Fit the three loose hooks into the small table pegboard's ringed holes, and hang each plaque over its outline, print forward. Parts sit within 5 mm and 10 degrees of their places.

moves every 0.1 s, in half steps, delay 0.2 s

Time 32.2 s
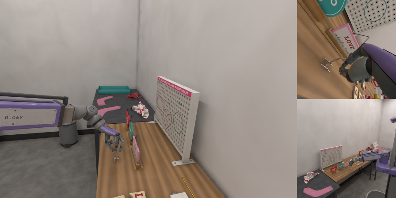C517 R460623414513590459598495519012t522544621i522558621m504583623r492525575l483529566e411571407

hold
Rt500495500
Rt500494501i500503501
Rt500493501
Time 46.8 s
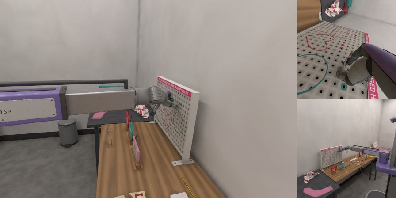C517 R539567446583545533467491594028t523531622i521564622m504583623r492525575l483529566e485543393

hold
Ri500502500
Ri500502500
hold
Rt499508499i501498500
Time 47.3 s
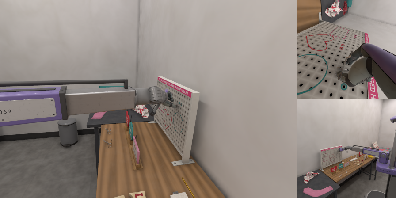C517 R539567446583545533467491594031t522530622i521569623m504583623r492525575l483529566e485543393

Ri501497500
Rt500508499i501496500
Rt501508498i500495499
Ri500495499
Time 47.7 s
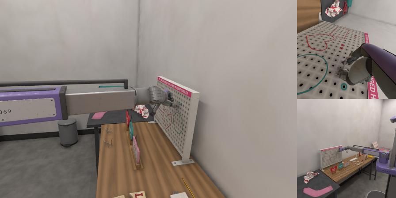C517 R539567446583545533467491594022t521538621i522567623m504583623r492525575l483529566e485543393

Ri500495499
Rt500502500i500497499
Ri500497499
hold
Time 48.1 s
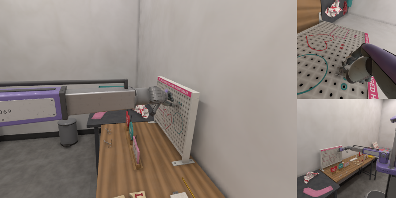C517 R539567446583545533467491594014t522543620i522562622m504583623r492525575l483529566e485543393

Ri500498500
Rt501502499
hold
hold
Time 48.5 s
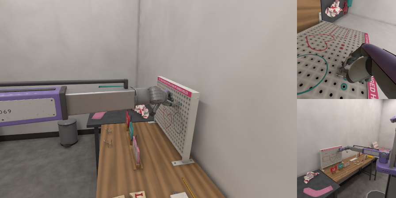C517 R539567446583545533467491594013t522543621i522561622m504583623r492525575l483529566e485543393

R497496497t501502499
R497492497
R496488496
R496486496
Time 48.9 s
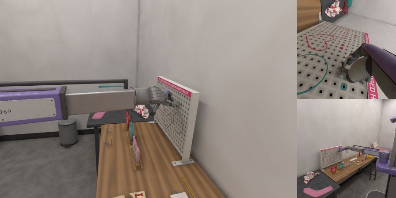C517 R539567446583545533467491594013t523544620i522561622m504583623r492525575l483529566e485543393

R494484497
R494482497
R497480497
R500480497
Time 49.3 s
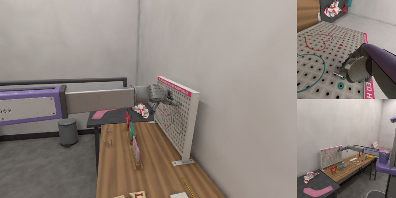C517 R538564446583545533467491594013t523544620i522561622m504583623r492525575l483529566e484541393

R501480499500500503500
R501482499499502507500
R501488499
hold
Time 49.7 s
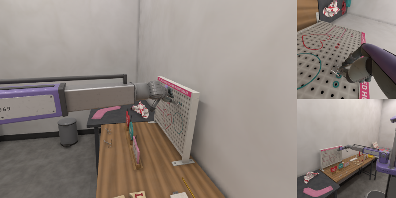C517 R538561446582547533468491594013t523544620i522561622m504583623r492525575l483529566e485537393

R499496499
hold
hold
hold
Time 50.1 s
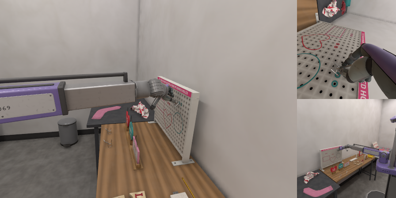C517 R538560446582547532468491594013t523544620i522561622m504583623r492525575l483529566e485536393

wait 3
R499494499497498511500
R501492501493498521500
R503490500493498524500
R503490500493498524500
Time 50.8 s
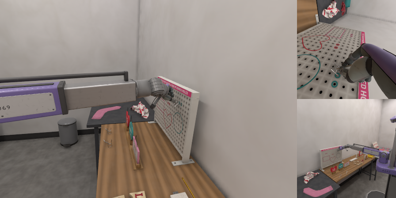C517 R538560446578554532468491594013t523544620i522561622m504583623r492525575l483529566e487533394

R503488500493500524500
R503488500494500523500
R503490500494500520500
R504490499496500518500
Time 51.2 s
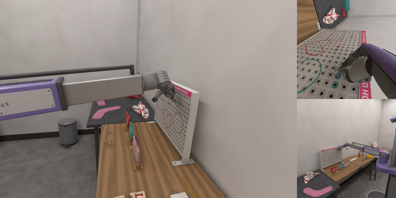C517 R539559447568567529469490595013t523544620i522561622m504583623r492525575l483529566e493527396

R504490499496500518500
R503490497494500517500
R501492499494500514500
R500492500497500511500
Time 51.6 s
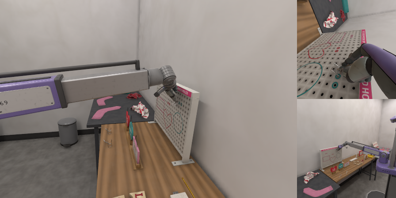C517 R540557447559576527470489595013t523544620i522561622m504583623r492525575l483529566e498523397

R499494499497500508500
R497496497499500507500
hold
hold
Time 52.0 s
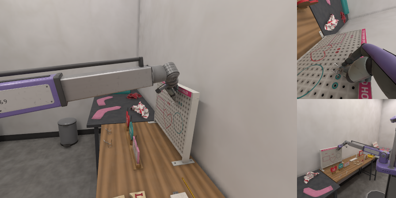C517 R539557447553581525471490595013t523544620i522561622m504583623r492525575l483529566e501520398

hold
R497498497
R494500497
R490500496
R487502496
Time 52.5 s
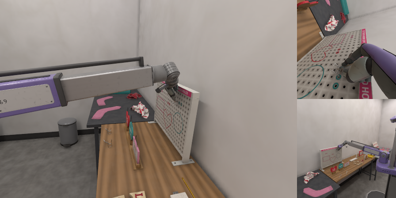C517 R539557447553581525471489595013t523544620i522561622m504583623r492525575l483529566e500521398

R486504494
R486504494
R486504494
R486504494
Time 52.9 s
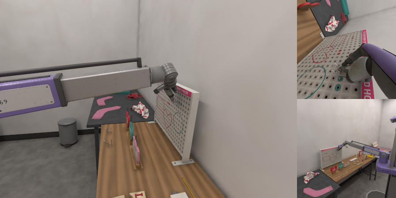C517 R536558446553581525471489595013t523544620i522561622m504583623r492525575l483529566e498522397

R490502490
R497496486501500501500
R504494476501498504500
R510492467503498506500
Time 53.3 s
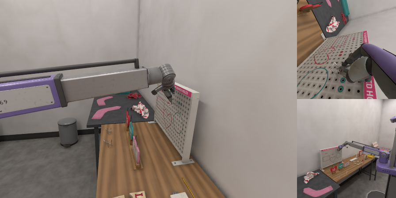C517 R535559445553581525471489595013t523544620i522561622m504583623r492525575l483529566e496522397

R510492470503498506500
R506494480
R501496490501500501500
hold
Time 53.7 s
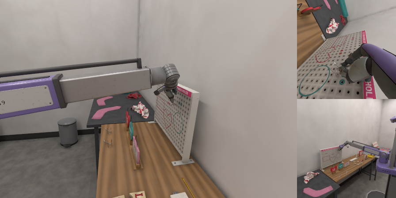C517 R536558440549583527470486595012t523544620i522561622m504583623r492525575l483529566e500522391

hold
hold
R504494501500502497500
R510492501499502496500
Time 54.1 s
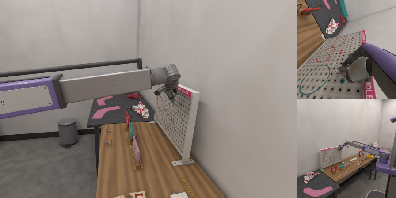C517 R536558439549583528471486595012t523544620i522561622m504583623r492525575l483529566e500522391

R510492501499502496500
R507492501
R507492501500500497500
R507494501
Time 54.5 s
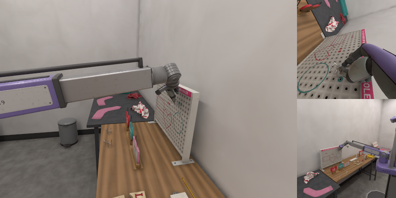C517 R539557440551582526471487595012t523544620i522561622m504583623r492525575l483529566e500521392

R504496499
hold
hold
hold
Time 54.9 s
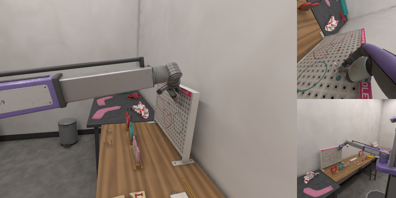C517 R540557440552581526471488595012t523544620i522561622m504583623r492525575l483529566e501520392

R504498501501500499500
R508498503501502496500
R506500500504502487500
R500502497507500479500
R493506496510500470500
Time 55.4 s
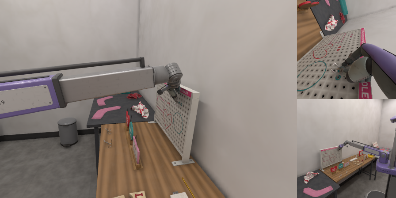C517 R541557441554580526472488595012t523544620i522561622m504583623r492525575l483529566e501521392

R490510496510500465500
R490512496511500463500
R492510497510500465500
R493510496508500472500
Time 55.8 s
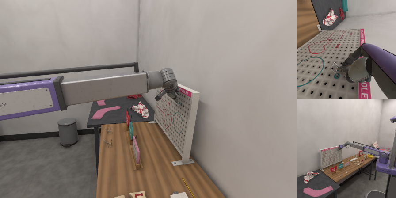C517 R541558441567568530469488594012t523544620i522561622m504583623r492525575l483529566e495527390

R493512496506500477500
R496512496
R496514499501500496500
R499516499
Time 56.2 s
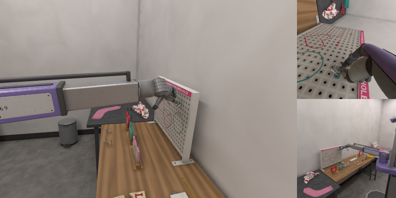C517 R540560441580549534467490594012t523544620i522561622m504583623r492525575l483529566e488537388

R499518499
R501516499
R503516500
R504514499
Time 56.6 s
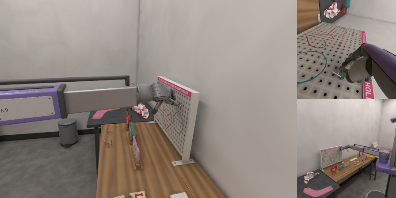C517 R540563441580549534467489594012t523544620i522560622m504583623r492525575l483529566e488539388

R504512499t497498501
Rt498498501i500499500
R501500499
hold
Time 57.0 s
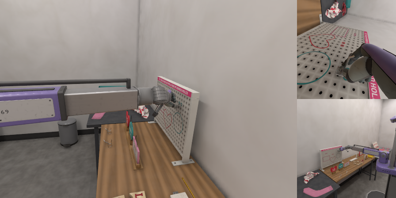C517 R541567441580549534467489594012t522544620i522560622m504583623r492525575l483529566e489542388

hold
hold
Rt501494501i499502500
hold
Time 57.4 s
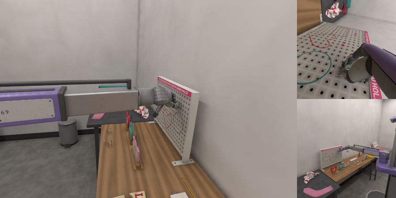C517 R541567441580549534467489594013t522543621i522559622m504583623r492525575l483529566e489542388

Rt500494501
Rt499494501i500502500
Rt499494501i500502500
Rt499494500i500502500
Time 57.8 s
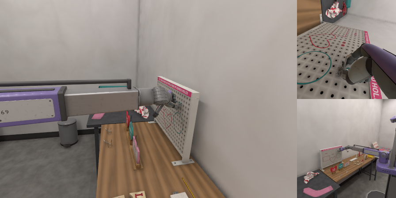C517 R541567441580549534467489594020t522537622i521561622m504583623r492525575l483529566e489542388

Rt500496500i500503500
Rt500498500i500504501
Ri500505501
hold
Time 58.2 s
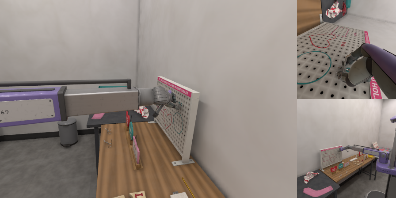C517 R541567441580549534467489594028t521531622i521564622m504583623r492525575l483529566e489542388

Ri500502500
Ri500502500
Ri500501500
R494486497
R490466496
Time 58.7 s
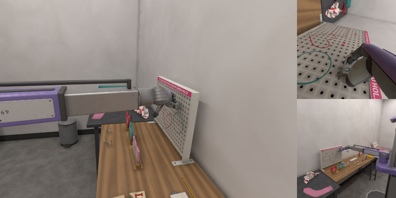C517 R541567441580549534467489594031t521530622i521569623m504583623r492525575l483529566e489542388

R482450496499508501500i500499500
R469446494496522504500
R449454494493532507500
R431470493493536510500
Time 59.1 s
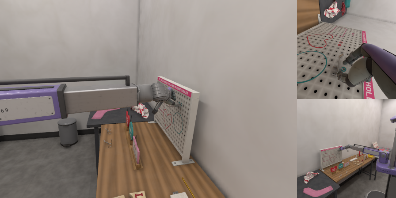C517 R539561440581550531470490595031t521530622i521569623m504583623r492525575l483529566e483535390

R415492494493536510500
R404516497494534511500
R401534500494532511500
R401548503494530511500
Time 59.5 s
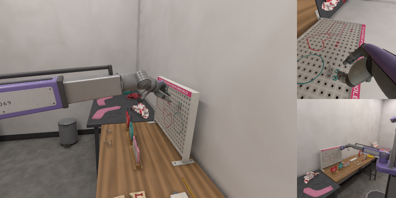C517 R525557439582556508495494600030t521530622i521568623m504583623r492525575l483529566e462530396

R408554504494528511500
R411560507494526511500
R412564509496524510500
R414568510496524510500
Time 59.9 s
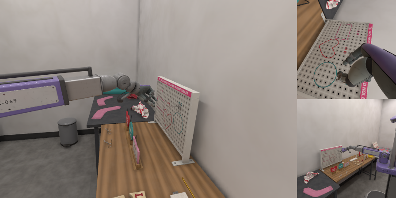C517 R505567440577562490515498599030t521530622i521568623m504583623r492525575l483529566e442536403

R417568510496524510500
R418570511497524508500
R421572514499524507500
R422574516497526506500
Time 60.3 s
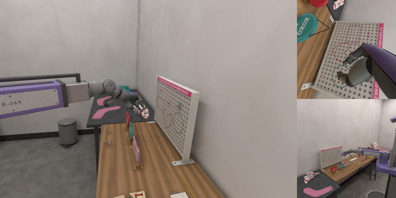C517 R488581442571566475532502595030t521530622i521568623m504583623r492525575l483529566e426546410

R424574517497526506500
R425574519497526506500
R428576521499526507500
R429576523499528507500
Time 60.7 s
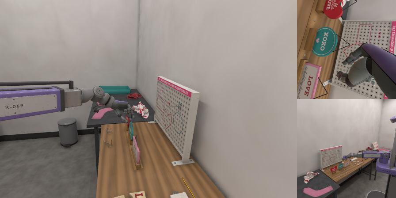C517 R471597445563568462548504588030t521530622i521568623m504583623r492525575l483529566e413557419

R429576523497528506500
R429578523497526506500
R435572520497524506500
R445558516499520504500
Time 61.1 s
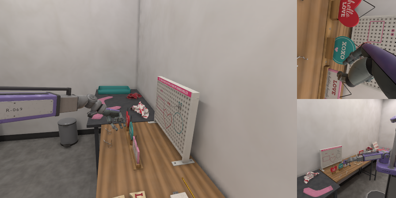C517 R456613450552569450563508577030t521530622i521568623m504583623r492525575l483529566e402569431

R459542513500514503500
R473528507500510503500
R486514503
hold
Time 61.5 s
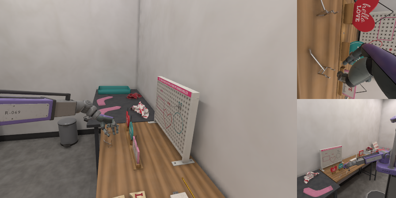C517 R446624453544570444572509569030t521530622i521568623m504583623r492525575l483529566e396577439

hold
hold
hold
hold
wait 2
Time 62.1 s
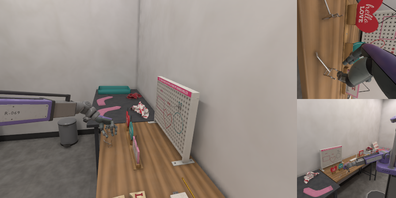C517 R445625453543570443573510567030t521530622i521568623m504583623r492525575l483529566e395578439

R496506490500502500500
R490518484
R487534482
R487544484501502501500
R491544489
R497536494
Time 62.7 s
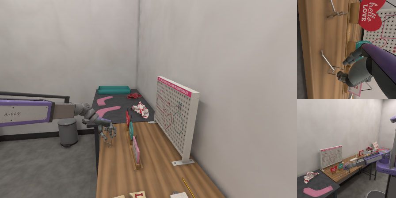C517 R443630451542570442574510567030t521530622i521568623m504583623r492525575l483529566e394583437

R499522499
R499512499
R499504499
R501500499
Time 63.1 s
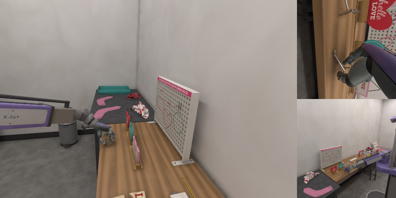C517 R442637450542570442574510566030t521530622i521568623m504583623r492525575l483529566e393588437

hold
hold
hold
Rt500508499i501498500
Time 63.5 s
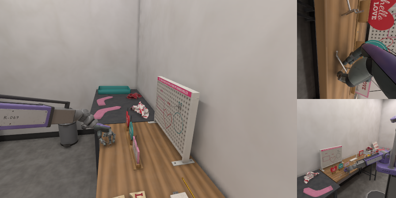C517 R442638450542570442574510566030t521530622i521568623m504583623r492525575l483529566e393588437

Ri501497500
Rt500508499i501497500
Rt500508498i500496499
Rt501508498i500495499
Ri500495499
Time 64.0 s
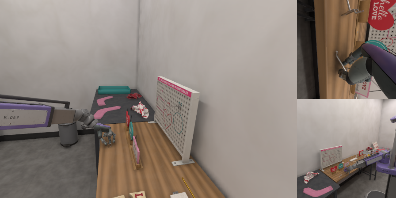C517 R442638450542570442574510566020t521539621i522565623m504583623r492525575l483529566e393588437

hold
Ri499497500
Rt500504499i499497499
Rt501505498i499496499
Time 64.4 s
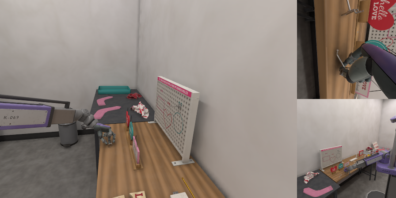C517 R442638450542570442574510566013t522544620i522561622m504583623r492525575l483529566e393588437

Rt501506498
hold
Rt501505498
R501496496504498504500t501503498
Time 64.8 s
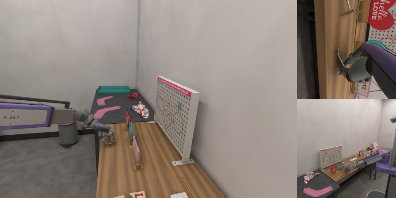C517 R442638450542570442574510566011t522546620i521561622m504583623r492525575l483529566e393588437

R503490494513498510500
R506484489521498516500
R507484487525496520500
R508486486528496523500
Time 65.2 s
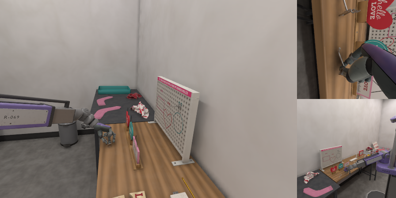C517 R442636450538577449573510568011t523546619i521561622m504583623r492525575l483529566e396584433

R510486487530496524500
R510486487530496524500
R508488486530496524500
R508488486530496524500
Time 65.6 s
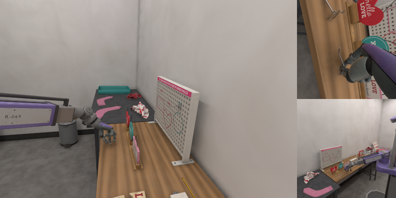C517 R444635448525591466569507572011t523545619i521561622m504583623r492525575l483529566e402578422

R508490486530496524500
R510492487530496524500
R510494487530496524500
R510496487531496525500
